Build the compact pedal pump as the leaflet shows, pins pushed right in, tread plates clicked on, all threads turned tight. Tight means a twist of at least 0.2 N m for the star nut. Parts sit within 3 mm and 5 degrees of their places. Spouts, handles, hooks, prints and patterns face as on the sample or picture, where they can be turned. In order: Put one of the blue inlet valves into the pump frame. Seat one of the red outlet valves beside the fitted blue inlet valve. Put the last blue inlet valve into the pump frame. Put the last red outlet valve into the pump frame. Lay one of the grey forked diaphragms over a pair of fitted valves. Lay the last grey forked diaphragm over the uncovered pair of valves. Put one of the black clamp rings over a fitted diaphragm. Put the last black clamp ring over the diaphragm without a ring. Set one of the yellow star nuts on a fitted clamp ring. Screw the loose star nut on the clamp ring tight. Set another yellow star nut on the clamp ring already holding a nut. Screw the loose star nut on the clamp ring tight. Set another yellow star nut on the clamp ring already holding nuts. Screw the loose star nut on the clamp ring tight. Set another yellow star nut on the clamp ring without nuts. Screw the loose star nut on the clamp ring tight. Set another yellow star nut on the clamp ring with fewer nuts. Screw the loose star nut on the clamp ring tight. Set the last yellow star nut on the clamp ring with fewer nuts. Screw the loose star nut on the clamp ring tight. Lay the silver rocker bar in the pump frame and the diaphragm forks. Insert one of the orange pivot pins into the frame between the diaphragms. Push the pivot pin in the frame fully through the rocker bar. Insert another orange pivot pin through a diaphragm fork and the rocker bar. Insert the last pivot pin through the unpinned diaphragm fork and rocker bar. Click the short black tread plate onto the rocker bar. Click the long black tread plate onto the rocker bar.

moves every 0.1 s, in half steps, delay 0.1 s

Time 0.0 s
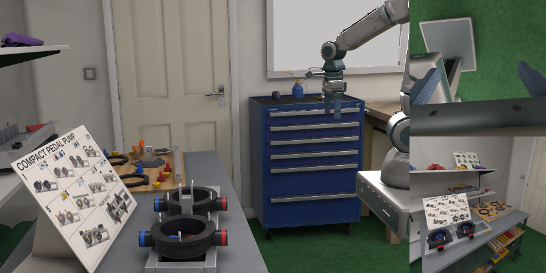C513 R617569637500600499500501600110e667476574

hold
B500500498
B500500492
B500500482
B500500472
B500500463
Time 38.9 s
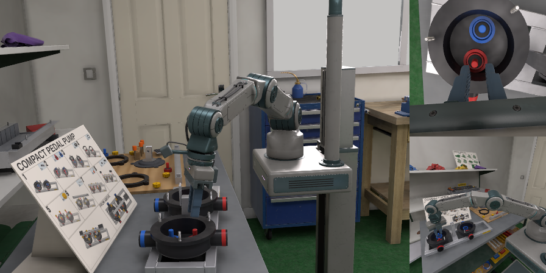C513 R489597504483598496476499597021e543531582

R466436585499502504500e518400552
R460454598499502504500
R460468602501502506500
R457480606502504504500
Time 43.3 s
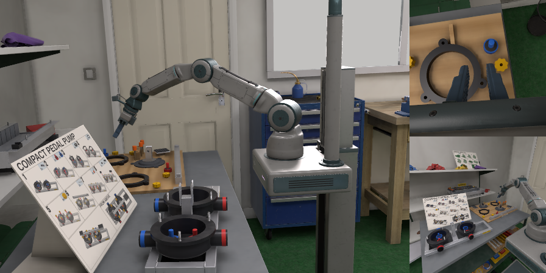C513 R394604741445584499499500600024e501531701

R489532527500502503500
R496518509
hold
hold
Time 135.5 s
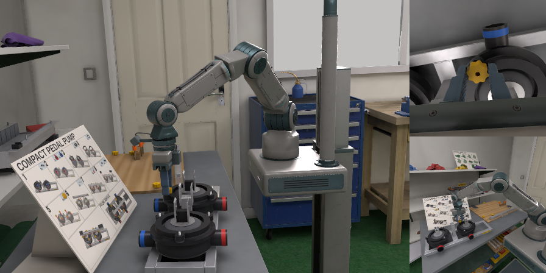C513 R470604549501600500536500593029e538513594

R500500500500624500500
R500500500500624500500e526520472
R500500500500624500500
R500502500500624500500
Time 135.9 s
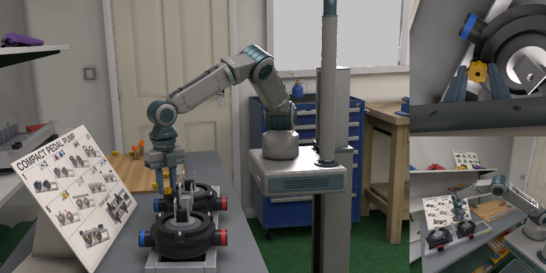C513 R470604549501600500595499532029e543517589

R502502501502624501500
R502502501502624501500
R502502501500624500500
R502502501500622500500e521526476
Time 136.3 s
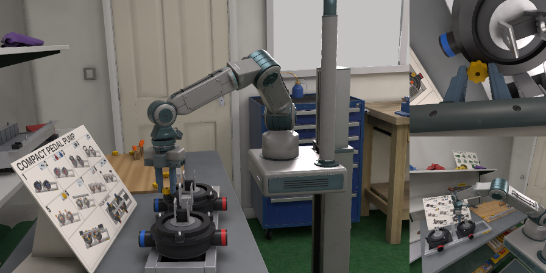C513 R469604549500600500585500447029e546520585

R502502501500588500500
R502502501500542500500
hold
hold
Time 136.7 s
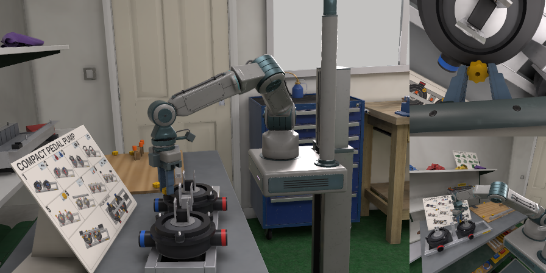C513 R469604549500600500557500418029e548523583

R502502501500498500510
R502502501500498500504
R502500501
R502500501500464500500
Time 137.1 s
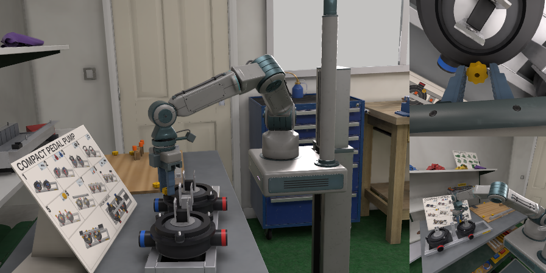C513 R470604549500600500558500418033e548523583

R500500500500418500500
R499500502500386500500
R498498499500378500500
R500498500500376500500e483482519
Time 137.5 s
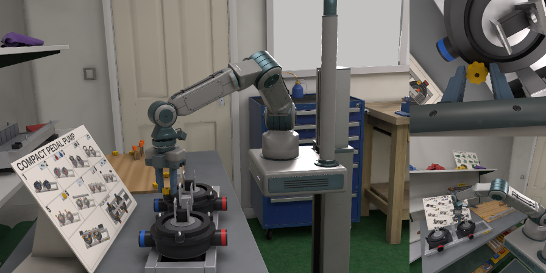C513 R470604549500600500597500474033e545519587

R500498500500376500500
R499500502500376500500
R499498502500376500500
R499498502500376500500
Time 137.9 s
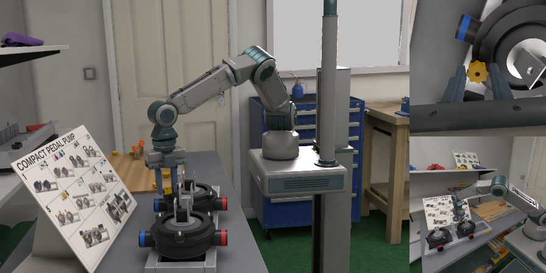C513 R470604549500600500581500558033e541515591

R500498500500376500500
R500500500500376500500e480488520
R500500500500378500500
R502500501500378500500
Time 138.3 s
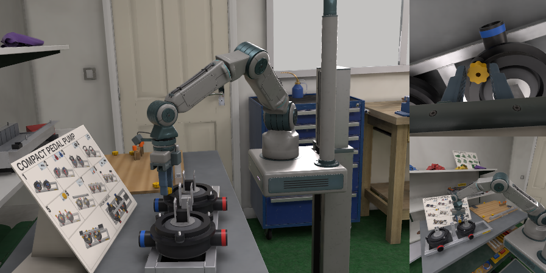C513 R470604549500600500507500600033e537512596

R499500502500376500500
R499498502500376500500
R500500500500376500500
R500500500500376500500e478496519
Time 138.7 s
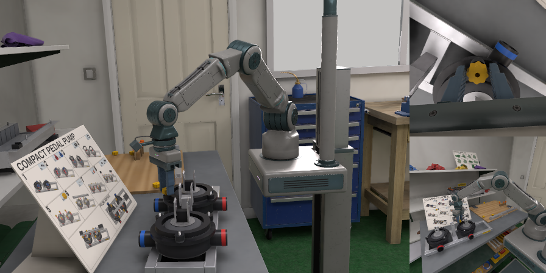C513 R470604549500600500428500569033e531510601

R499500502500378500500
R500498500502378501500
R500498500502376501500
R500500500500376500500
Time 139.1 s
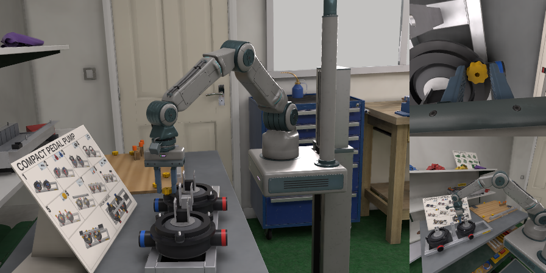C513 R470604549500600500401500489033e527509606

R499502502500376500500
R499500502500378500500
R500500500500378500500e478502519
R500500500500376500500
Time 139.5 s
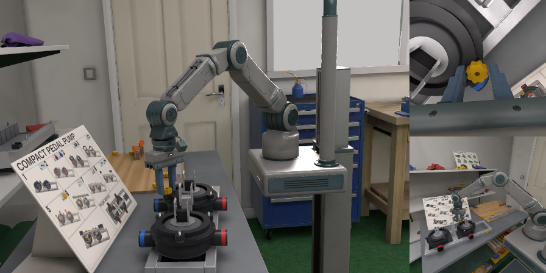C513 R470604549500600500445500416033e521509610

R500500500500376500500
R499500502500376500500
R499500502500376500500
R500500500500376500500
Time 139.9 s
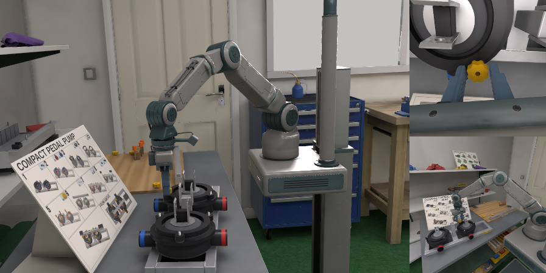C513 R470604549501600500530500405033e516511615

R500500500500378500500
R499500502499412502500
R499498502499460502467
hold
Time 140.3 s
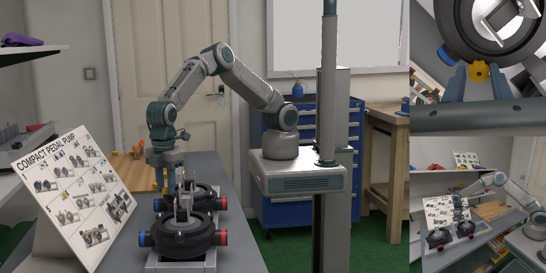C513 R470604549500600500580500439029e512512618

hold
hold
hold
R499498502500536500500
R499498502500584500500
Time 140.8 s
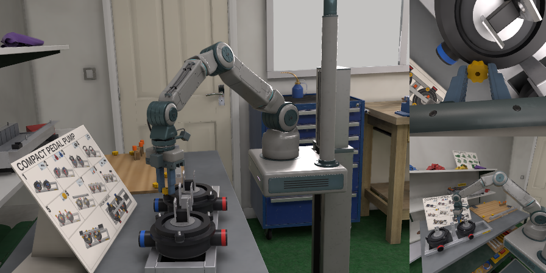C513 R470604549500600500579500438028e512512618

R499498502500614500500
R499498502500622500500
R500498500500624500500
R500500500498624499500
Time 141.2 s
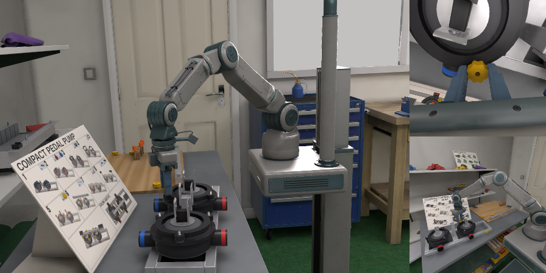C513 R470604549500600500512500401028e517510614

R500500500498624499500
R500500500498624499500
R501500498498624499500e529498475
R501500498498624499500
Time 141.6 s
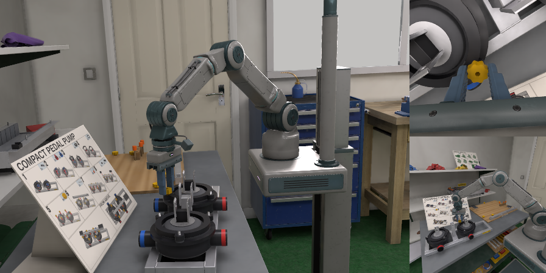C513 R470604550500600501431500428028e522509610

R500500497498624499500
R500500497498624499500
R500500497498624499500
R500500497497624500500
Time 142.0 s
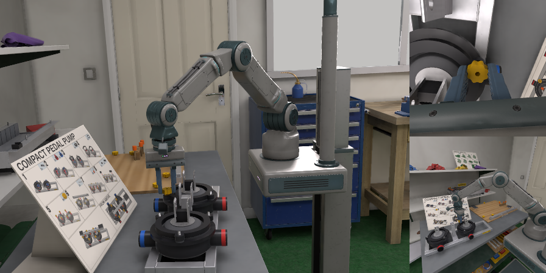C513 R470604550500600501400500507028e527510605

R500500497499624502500
R498500496499624502500e526506472
R497500498499622502500
R497500498499622502500
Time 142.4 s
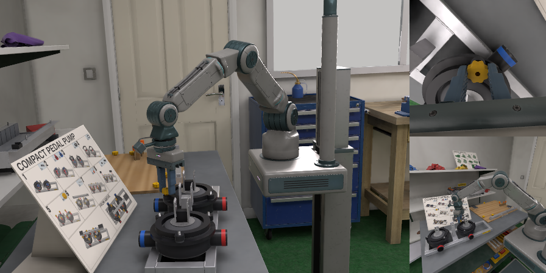C513 R470604550501600501442500582028e532511600

R498500499499624502500
R498500499499624502500e526512472
R498500499499624502500
R498500499500624500500
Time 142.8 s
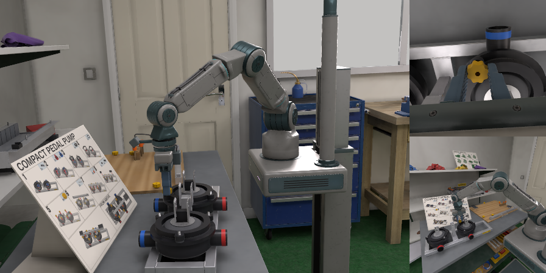C513 R470604549501600500525499597028e537513595

R498500499500624500500
R500500500500624500500
R500500500500624500500e525518474
R502500501500624500500
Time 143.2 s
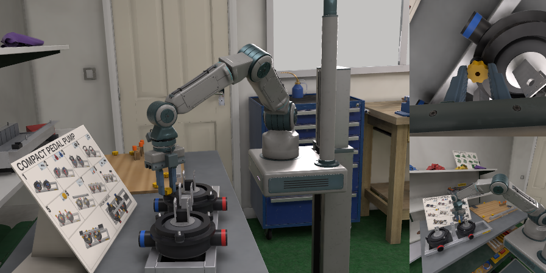C513 R470604549501600500591499542028e542516590

R502500501502624501500
R502500501502624501500
R502502501500624500500
R503502502500622500500e521526476
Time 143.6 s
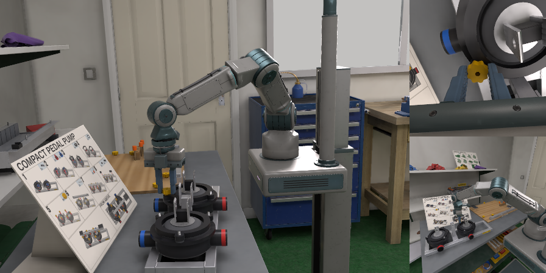C513 R469604549500600500590500457028e546520586

R503502502501588498500
R503502502501542498500
hold
hold
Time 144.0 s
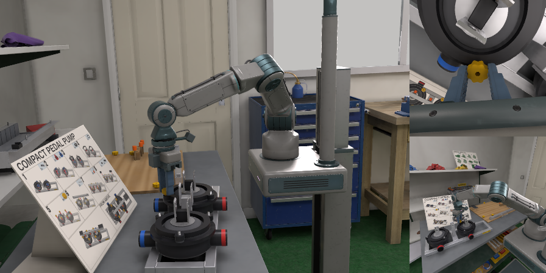C513 R469604549500600500557500418028e548523583

R504502501501498498510
R504502501501498498505
hold
R499500502500464500500
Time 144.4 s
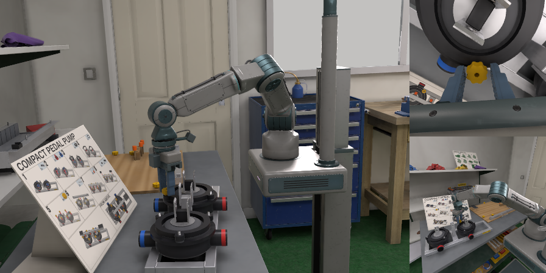C513 R470604549500600500557500418033e548523583

R499500502500418500500
R499498502500386500500
R500498500500376500500
R500498500500376500500
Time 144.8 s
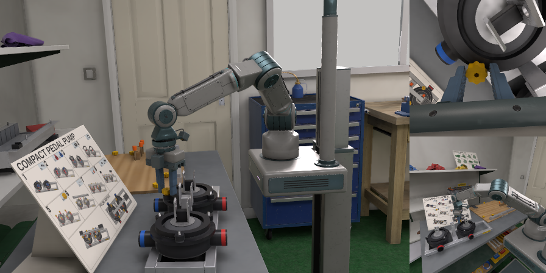C513 R470604549500600500593500464033e544519587

R500500500500376500500e484482521
R499500502500376500500
R499500502500376500500
R500498500498376499500
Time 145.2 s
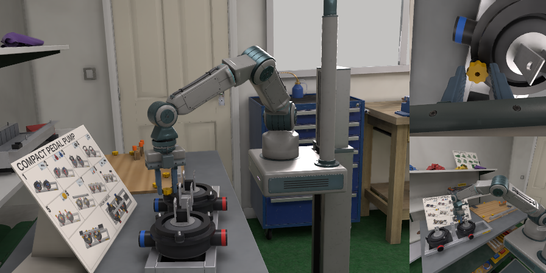C513 R470605549500600501587500549033e540515592

R502498501498378499500
R500500500500378500500e481488521
R499500502500376500500
R500500500500376500500
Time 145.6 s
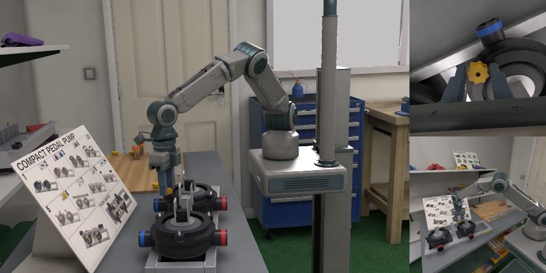C513 R470605549500600500518500598033e536512597

R499498502500376500500
R500498500500376500500
R500500500500376500500
R500500500500378500500e481494518
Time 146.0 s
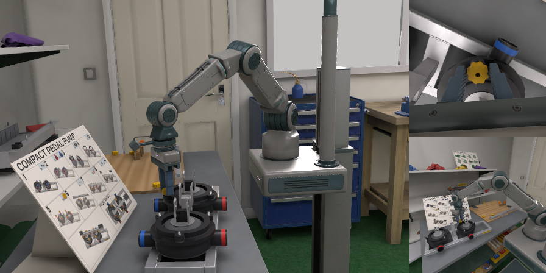C513 R470605549500600500436500576033e530510602

R499500502500378500500
R500500500500376500500
R499500502499376502500
R499498502499376502500
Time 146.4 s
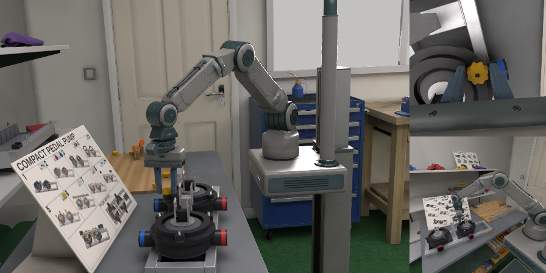C513 R470605549501600500400501499033e526509606

R500498500502376501500
R500500500502378501500
R500502500500378500500
R499500502500376500500e477504520
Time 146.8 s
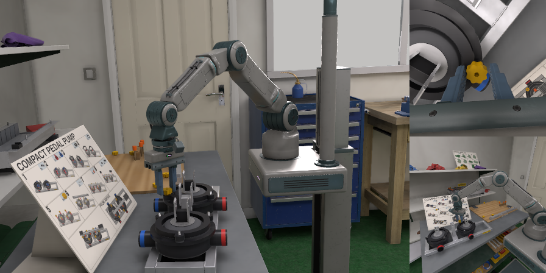C513 R470605549500600500436500423033e520509611

R499500502500376500500
R500500500500376500500
R499500502500378500500
R499500502500378500500
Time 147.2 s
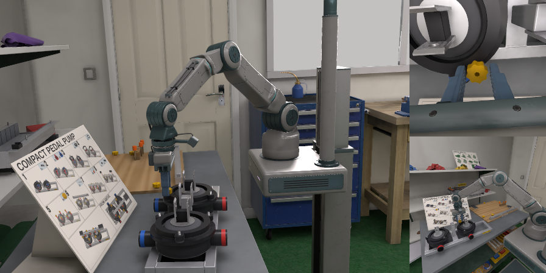C513 R470605549500600500519500402033e515511616

R502500501500378500500
R500500500500410500500
R499498502500458500467
R500500500
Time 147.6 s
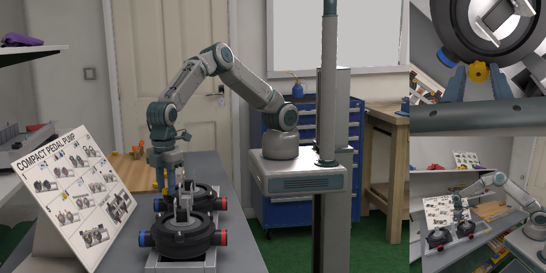C513 R470605549501600500579500439031e511513619

hold
hold
hold
R499500502500536500500
R499500502500582500500
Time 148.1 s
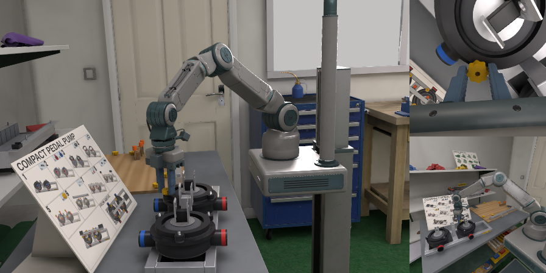C513 R470605549501600500579499438029e511512619

R499500502500614500500
R500500503500622500500
R502500501500624500500
R500500500500624500500
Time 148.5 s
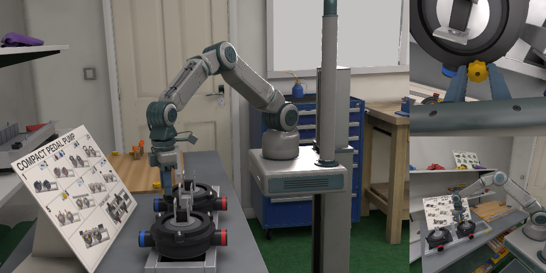C513 R470605549500600500512500401029e516510615

R500500500500622500500
R500500500500622500500
R501500498500622500500
R501500498500622500500e529498475
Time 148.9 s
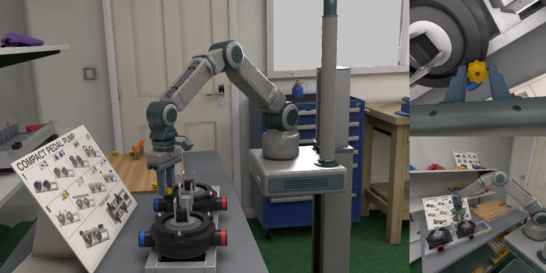C513 R470605550500600500432500427029e521509611

R500500497500588500500
R500500497500542500500
hold
hold
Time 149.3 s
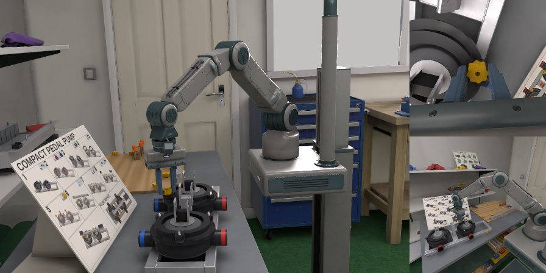C513 R470605550500600501405500470029e524509608

R500500497500546500500
R500500497498596499500
R500500497498620499500
R500500497500622500500
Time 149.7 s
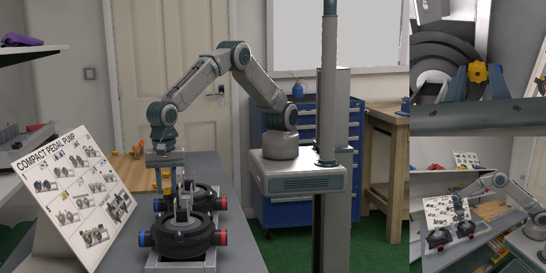C513 R470605550500600501401500513029e527509605

R500500497500622500500e528504473
R498500496500622500500
R498500496500622500500
R498500496499624502500
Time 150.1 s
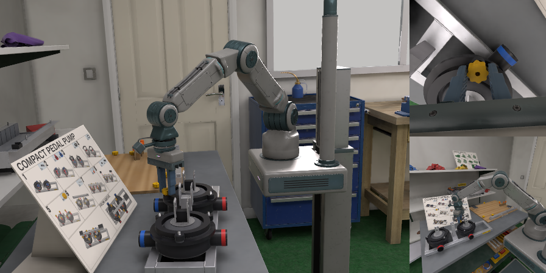C513 R470605550501600501445500584029e532511600

R498500496499624502500
R498500499499614502500
R498500499499574502500
R498500499500530500500
